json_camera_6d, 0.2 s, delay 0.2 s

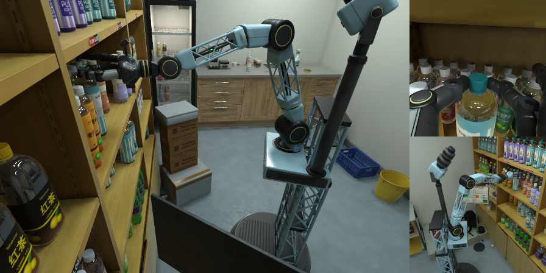R -398 -216 762, -95 13 -27, -30 -51 81, 23, tips 0 -24 175, 30 95 176, 0 22 178, -30 95 176. Base. Camera 1832, 3 -85 -52
{"arm": {"position": [-0.398, -0.216, 0.762], "rotation": [0.029, -0.853, -0.521, -0.297, -0.505, 0.810], "gripper": 0.023, "thumb": [0.000, -0.024, 0.175], "index": [0.030, 0.095, 0.176], "middle": [0.000, 0.022, 0.178], "ring": [-0.030, 0.095, 0.176]}, "base": [0.000, 0.000, 0.000]}

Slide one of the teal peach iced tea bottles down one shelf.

{"arm": {"position": [-0.386, -0.220, 0.764], "rotation": [0.031, -0.853, -0.521, -0.297, -0.505, 0.810], "gripper": 0.008, "thumb": [0.000, 0.000, 0.165], "index": [0.030, 0.095, 0.177], "middle": [0.000, -0.016, 0.159], "ring": [-0.030, 0.095, 0.176]}, "base": [0.000, 0.000, 0.000]}
